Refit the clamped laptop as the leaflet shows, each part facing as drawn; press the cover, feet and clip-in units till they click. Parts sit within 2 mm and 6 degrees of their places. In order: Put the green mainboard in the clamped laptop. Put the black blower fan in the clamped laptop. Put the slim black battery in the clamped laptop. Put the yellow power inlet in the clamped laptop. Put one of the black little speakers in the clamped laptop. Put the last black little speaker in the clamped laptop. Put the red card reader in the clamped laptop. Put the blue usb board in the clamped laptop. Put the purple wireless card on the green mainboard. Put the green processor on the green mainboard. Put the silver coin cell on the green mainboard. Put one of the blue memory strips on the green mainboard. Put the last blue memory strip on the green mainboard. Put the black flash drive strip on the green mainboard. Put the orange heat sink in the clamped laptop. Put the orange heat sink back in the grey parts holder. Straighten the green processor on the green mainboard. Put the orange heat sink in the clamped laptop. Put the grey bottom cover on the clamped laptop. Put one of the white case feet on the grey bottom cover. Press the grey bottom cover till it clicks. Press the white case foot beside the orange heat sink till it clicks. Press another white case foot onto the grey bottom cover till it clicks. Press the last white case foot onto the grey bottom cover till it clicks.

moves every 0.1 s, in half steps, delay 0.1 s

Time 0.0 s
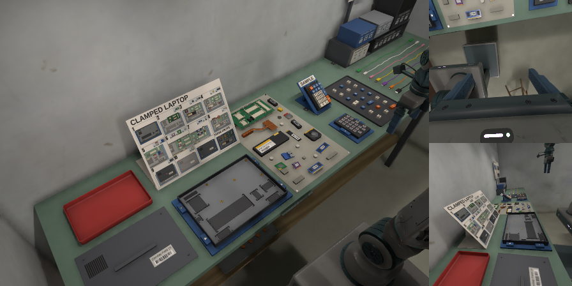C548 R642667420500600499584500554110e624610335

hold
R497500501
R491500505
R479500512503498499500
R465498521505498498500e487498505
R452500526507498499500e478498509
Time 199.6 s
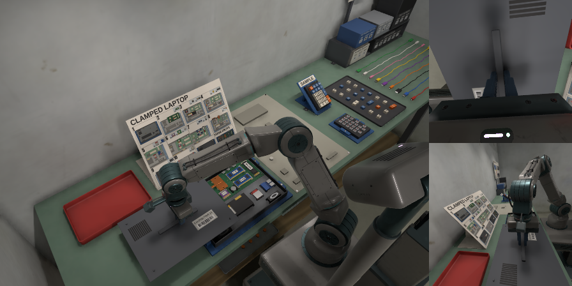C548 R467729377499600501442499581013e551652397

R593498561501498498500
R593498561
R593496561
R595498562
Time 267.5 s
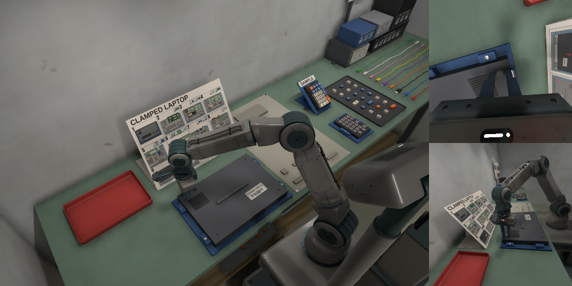C548 R468734404500600501457500590022e552653402

R552472552500502500500
R572482571500504500503
R580492577500504500500
R582498578
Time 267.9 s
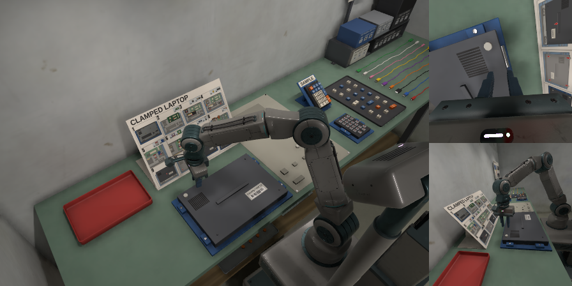C548 R480728415500600500458500591025e562648401

R583500580501504498500
R583500580501504498500
R581500580500504500500
R581500580500504500500
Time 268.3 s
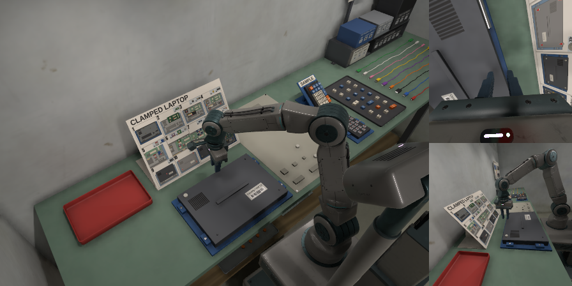C548 R497728432500600500461500592025e573644399

R583500581
R583500581501504498500
R583500581e531498510
R581500580500504500500
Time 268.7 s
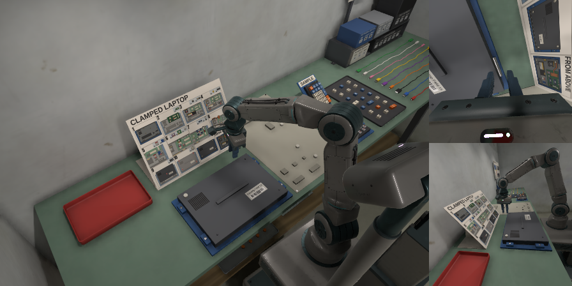C548 R515728449500600500463500593025e580642399

R583500581500504500500
R581500580500504500500
R581500580
R583500581501504498500
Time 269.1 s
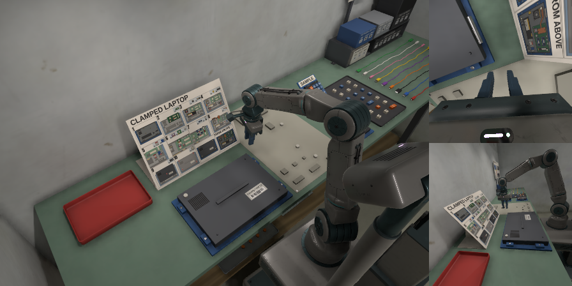C548 R532728466500600500466500594025e586643402

R584500579501504498500
R581500580500504500500
R583500581500504500500
R583502581501504498500
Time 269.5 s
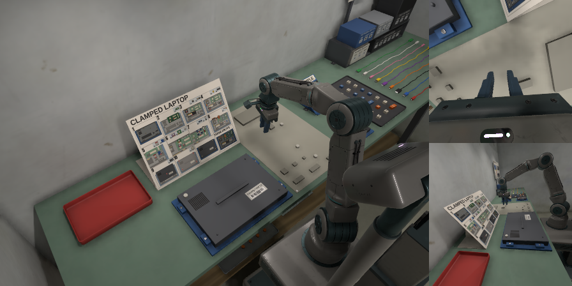C548 R550728483500600499468501595025e590645409

R583502581501504498500
R580510577500504500500
R574524572
R558534555502502501500
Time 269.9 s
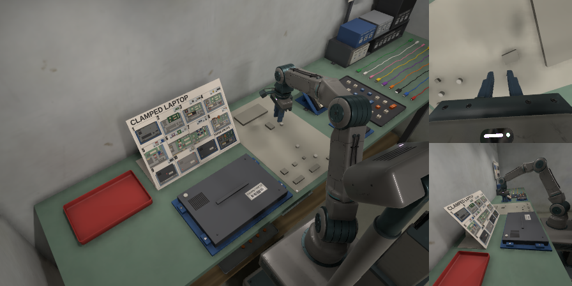C548 R567730500500600499471501596025e595650419

R532540531
R511530510
R502516501501502498500
R500504500
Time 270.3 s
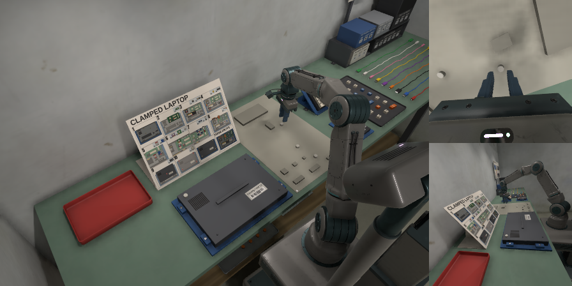C548 R573737506500600500471500596025e598654425

hold
hold
R498510499
R498522499
R500532500
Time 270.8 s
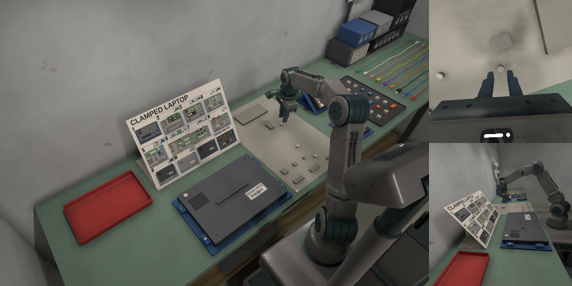C548 R573737506501600500472500596025e598654426

R499532502
R499528502
R500520500
R501510498
